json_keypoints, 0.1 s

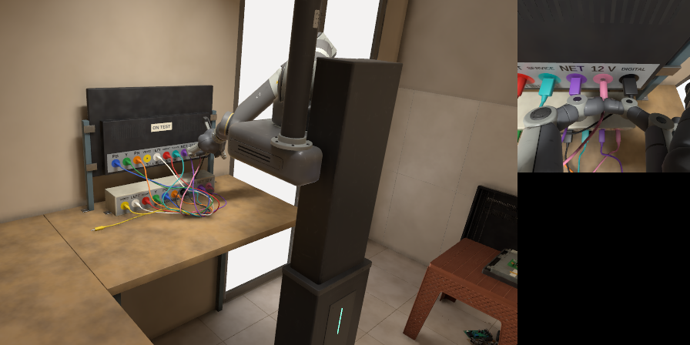R 709 -126 178, 78 -2 -62, -2 -100 -1, 0, tips 0 -11 157, 30 119 161, 0 8 159, -30 119 162. Base. Camera -624 774 675, 69 -65 -33, -66 -74 8
{"arm": {"points": [614.6, -123.9, 252.6, 708.8, -115.7, 178.1, 708.3, -135.7, 177.9], "thumb": [0.0, -11.0, 156.9], "index": [30.3, 119.3, 161.3], "middle": [0.0, 7.7, 158.9], "ring": [-30.3, 119.1, 161.6]}, "base": [0.0, 0.0, 0.000]}

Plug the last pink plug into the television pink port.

{"arm": {"points": [634.1, -124.4, 253.0, 728.9, -116.6, 179.0, 728.4, -136.6, 179.0], "thumb": [0.0, 10.0, 142.9], "index": [30.3, 111.3, 167.3], "middle": [0.0, -25.2, 133.0], "ring": [-30.3, 111.1, 167.6]}, "base": [-0.1, 0.0, 0.000]}
